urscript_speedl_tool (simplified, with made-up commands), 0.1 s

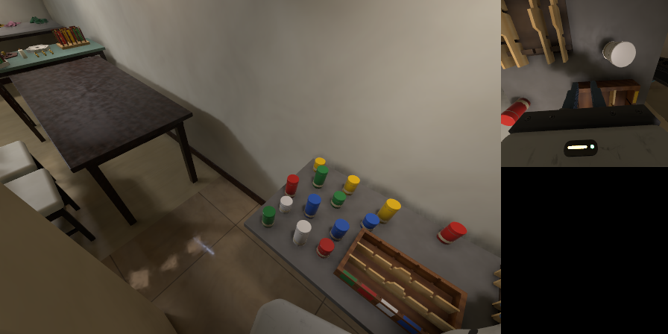R 656 646 124, 0 100 1, -67 1 -74, 22. Base. Camera 773, 0 71 71, 100 0 0

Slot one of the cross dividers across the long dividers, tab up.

speedl(in_tool([0.212, -0.084, 0.009, 0.00, 0.00, 0.00]), a=5)
rq_move(203)
set_base([0.000, 0.000, 0.00])
